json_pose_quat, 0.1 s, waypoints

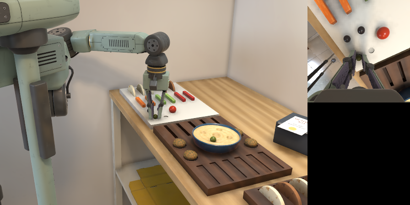R 597 -95 39, -1 0 -100, 48 -88 0, 16. Base. Camera -270 -729 517, 74 55 -38, 60 -80 2
{"arm": {"position": [0.597, -0.095, 0.039], "rotation": [0.000, -0.969, -0.249, 0.003], "gripper": 0.016}, "base": [0.000, 0.000, 0.000]}

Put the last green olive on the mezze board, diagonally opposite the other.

{"arm": {"position": [0.597, -0.095, 0.069], "rotation": [0.000, -0.970, -0.244, 0.002], "gripper": 0.014}}
